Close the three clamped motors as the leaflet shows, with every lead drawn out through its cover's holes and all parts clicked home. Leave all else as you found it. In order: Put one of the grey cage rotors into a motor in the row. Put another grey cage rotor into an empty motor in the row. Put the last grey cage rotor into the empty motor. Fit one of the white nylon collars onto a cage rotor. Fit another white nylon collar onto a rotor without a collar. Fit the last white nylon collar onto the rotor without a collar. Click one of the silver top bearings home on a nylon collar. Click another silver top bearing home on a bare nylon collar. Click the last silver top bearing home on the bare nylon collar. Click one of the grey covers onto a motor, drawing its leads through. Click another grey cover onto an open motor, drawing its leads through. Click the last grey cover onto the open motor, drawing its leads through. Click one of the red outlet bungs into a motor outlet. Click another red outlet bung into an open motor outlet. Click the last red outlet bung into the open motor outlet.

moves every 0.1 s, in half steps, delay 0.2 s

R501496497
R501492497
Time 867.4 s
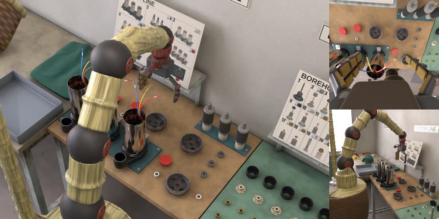C547 R497819568500600500585500447132e463702481

R500482496e504492509
R500468496e504474509
R501452497e504462509
R500444496e503460507
R500446496e503462507
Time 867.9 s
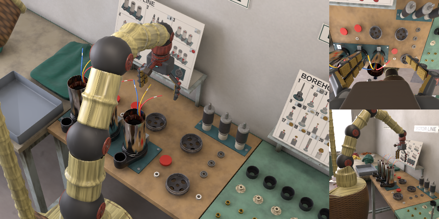C547 R497813568500600500585500447132e463697480

R501452497e504464509
R501456497e505466511
R501456497e504466509
R501456497e504466509
R500458496e504466509
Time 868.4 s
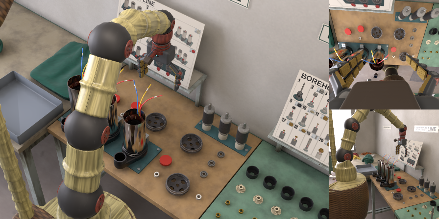C547 R497801568500600500585500447132e463685480

R500458496e504466509
R500456496e504466509
R501456497e505466511
R501462497e506466513
R501476497e506474515
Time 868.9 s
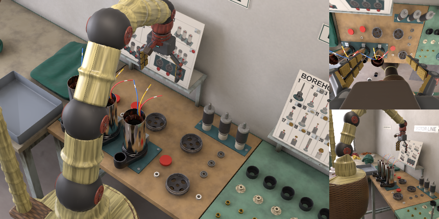C547 R497790568500600500585500447132e463675480

hold
R500496496
hold
hold
hold
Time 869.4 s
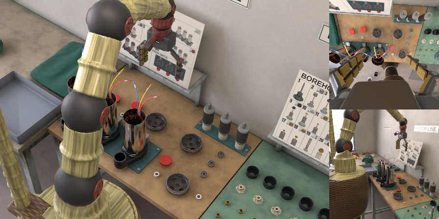C547 R497788568500600500585500447132e463671481

B500501500
B502508498
B506519496
B509531493
R492500506 B512542491
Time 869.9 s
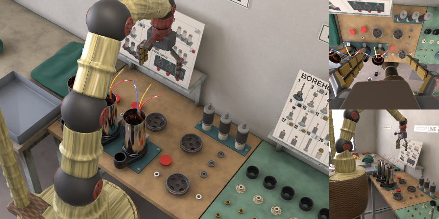C547 R496787569500600500585501447132e461671483

B515552489
B517558488
B518562487
B519564487
B519563487
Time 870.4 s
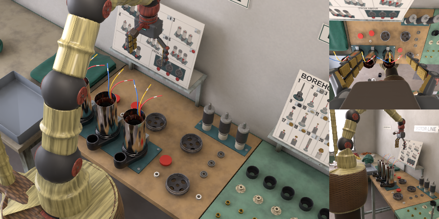C547 R480788592500600500582500443132e445671503

B517559487
B515553488
B513545491
B510535493
B507523495
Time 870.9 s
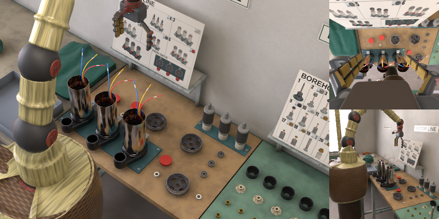C547 R469788610500600500580500440132e428670525

B503511498
hold
hold
hold
hold
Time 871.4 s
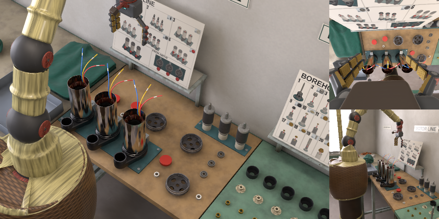C547 R467787614500600500579500439132e425670530

hold
hold
hold
hold
hold
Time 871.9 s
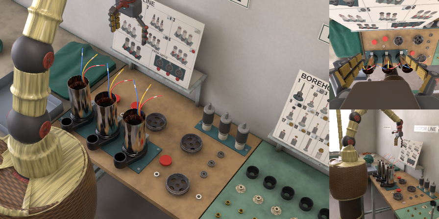C547 R467788615500600500580500439132e425671531

hold
R503488496500500500460
R510478492500500500460
R525472484500500500460
R541480475
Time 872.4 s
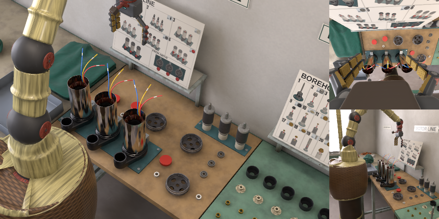C547 R467786614500600500580500439132e425670530

R563500465
R578522459500502500460
R587536454500502500460
R588538453500502500460
R587540452499500498460
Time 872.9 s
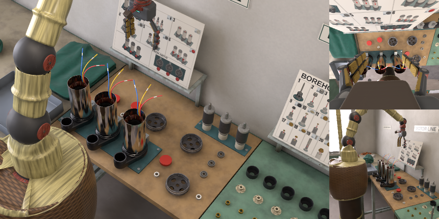C547 R484788606499600500579501439103e432672528

R587540452501500497460
R588542453501502497460
R589542455501502497461
R590546457
R589546458
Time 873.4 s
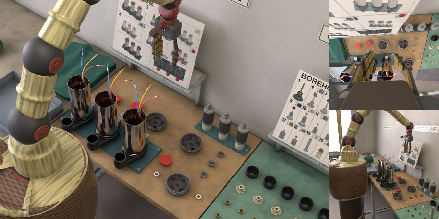C547 R507800594499600500578501438057e445678528

R588548461499502498500
R589550462
R586552466
R586554469
R581558478
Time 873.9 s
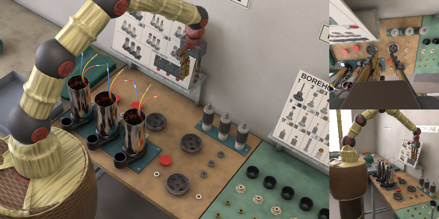C547 R531813585499600500578501437036e462689528

R574562489501502497500
R557562505
R541562521
R523560533
R511558537
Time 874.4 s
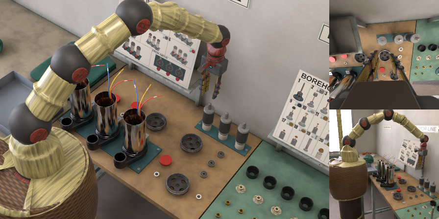C547 R550830583499600500577501437036e476706532

R501544527
R498530513
R497510504502502499500
hold
R496496500
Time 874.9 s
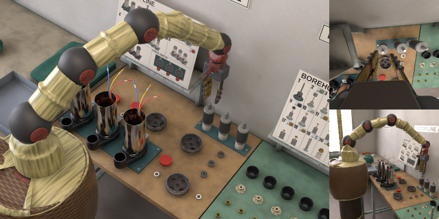C547 R552841589500600500577500436036e479716536

hold
hold
hold
R496494500
R495492498
R495492498
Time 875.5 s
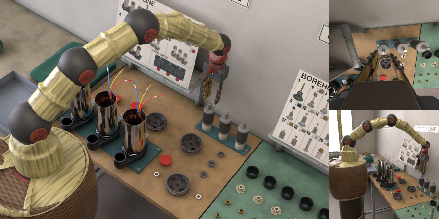C547 R552841589500600500577500436036e479716536

hold
hold
R497504502
R497512504
R497522504500498500500
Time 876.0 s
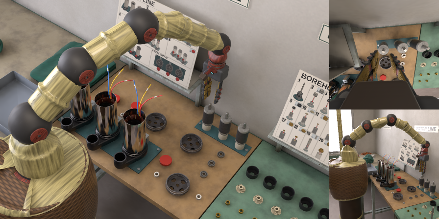C547 R551841589500600500577500436036e479716536

R497528504
R497532504
R498530501
R497522499
R496514497
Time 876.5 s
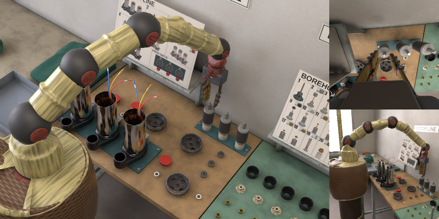C547 R551849590499600500577500437036e481721538

R495506498
hold
hold
R497496499500500500464
hold
hold
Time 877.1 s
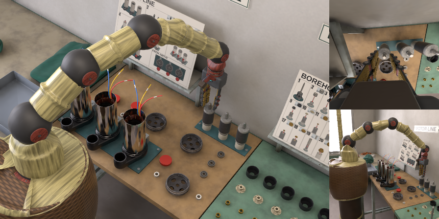C547 R551852590500600500577500437036e481723538

hold
hold
hold
hold
hold
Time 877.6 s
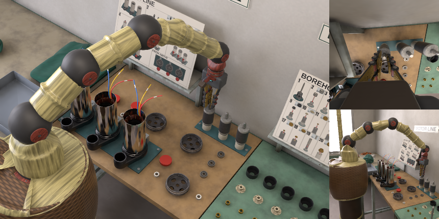C547 R551852590499600500577501437011e481723538

hold
hold
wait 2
R497486499
R497474499
R497448499
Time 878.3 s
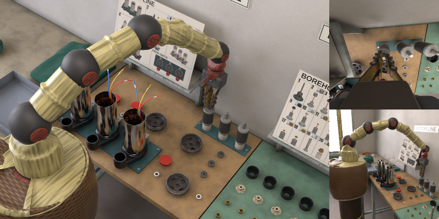C547 R551852590500600500577500437009e481723538

R497422499
R495398496
R488398491
R478402480
R465412469
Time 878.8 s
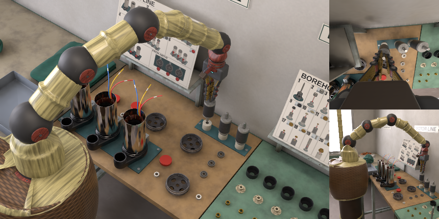C547 R550833588500600500577500437009e477711535

R455426461500498500500
R448440456
R438448445
R431444442
R427440438
